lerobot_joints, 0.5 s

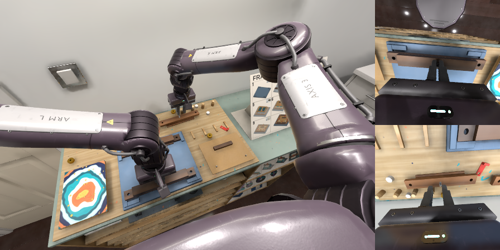R joints 101 22 -125 69 -58 15 -42, 628 -180 82, 14 1 -99, -4 100 0, 22. L joints 102 10 -111 115 -68 2 13, 337 -5 89, 0 0 -100, 0 100 0, 5. Torso joints 818. Base. Camera 128 -27 632, 58 -22 -78, -35 -94 0
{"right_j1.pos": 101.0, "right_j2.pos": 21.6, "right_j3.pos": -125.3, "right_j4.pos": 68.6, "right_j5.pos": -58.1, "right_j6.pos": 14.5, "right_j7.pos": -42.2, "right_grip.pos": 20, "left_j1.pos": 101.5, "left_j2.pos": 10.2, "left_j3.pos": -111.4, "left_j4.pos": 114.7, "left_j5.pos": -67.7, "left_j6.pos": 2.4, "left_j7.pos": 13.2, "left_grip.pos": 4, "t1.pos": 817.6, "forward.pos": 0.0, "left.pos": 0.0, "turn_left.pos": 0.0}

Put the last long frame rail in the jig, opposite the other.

{"right_j1.pos": 101.0, "right_j2.pos": 21.4, "right_j3.pos": -125.2, "right_j4.pos": 68.5, "right_j5.pos": -58.2, "right_j6.pos": 14.6, "right_j7.pos": -42.1, "right_grip.pos": 20, "left_j1.pos": 101.5, "left_j2.pos": 10.2, "left_j3.pos": -111.5, "left_j4.pos": 114.5, "left_j5.pos": -67.7, "left_j6.pos": 2.4, "left_j7.pos": 12.9, "left_grip.pos": 0, "t1.pos": 817.7, "forward.pos": 0.1, "left.pos": -0.1, "turn_left.pos": 0.0}
